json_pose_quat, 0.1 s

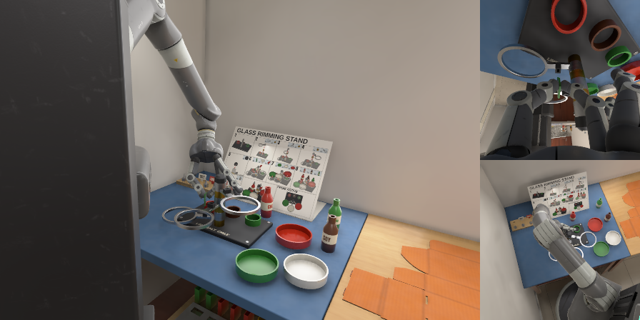R 407 -275 117, -53 6 -85, -24 -97 7, 0, tips 0 -13 176, 30 100 173, 0 10 178, -30 107 171. Base. Camera -484 -128 499, 92 -26 -29, -26 -96 5
{"arm": {"position": [0.407, -0.275, 0.117], "rotation": [0.003, 0.953, -0.125, -0.276], "gripper": 0.000, "thumb": [0.000, -0.013, 0.176], "index": [0.030, 0.100, 0.173], "middle": [0.000, 0.010, 0.178], "ring": [-0.030, 0.107, 0.171]}, "base": [0.000, 0.000, 0.000]}

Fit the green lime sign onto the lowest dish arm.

{"arm": {"position": [0.406, -0.275, 0.106], "rotation": [0.005, 0.954, -0.126, -0.271], "thumb": [0.000, -0.008, 0.174], "middle": [0.000, 0.002, 0.175], "ring": [-0.030, 0.111, 0.168]}}
